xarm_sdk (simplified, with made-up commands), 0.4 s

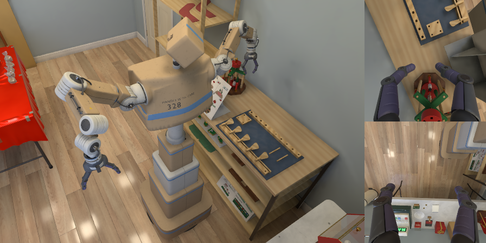R 288 -521 465, 0 0 -100, 0 100 0, 126, tips 0 -74 146, 0 74 147. L -137 703 310, 28 -8 -96, -34 -94 -2, 43, tips 0 30 145, 0 -29 146. Base. Camera 953 -552 1417, -59 37 -72, 52 86 2
right.set_servo_cartesian([288.1, -521.3, 465.3, 179.9, -0.2, -180.0])
right.set_gripper_position(850)
right.move_thumb(0.0, -74.4, 146.1)
right.move_index(0.0, 73.7, 146.7)
left.set_servo_cartesian([-137.1, 703.2, 310.2, -178.7, -16.8, -20.0])
left.set_gripper_position(288)
left.move_thumb(0.0, 29.9, 145.5)
left.move_index(0.0, -29.4, 146.5)
base.move(0.0, 0.0, 0.0)

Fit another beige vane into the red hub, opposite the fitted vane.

right.set_servo_cartesian([288.0, -521.1, 465.4, 179.9, -0.2, -180.0])
right.move_index(0.0, 73.6, 146.8)
left.set_servo_cartesian([-137.3, 703.0, 310.4, -178.7, -16.8, -20.0])
left.set_gripper_position(290)
left.move_thumb(0.0, 30.8, 146.2)
left.move_index(0.0, -30.2, 146.9)
base.move(47.7, -14.7, 0.0)
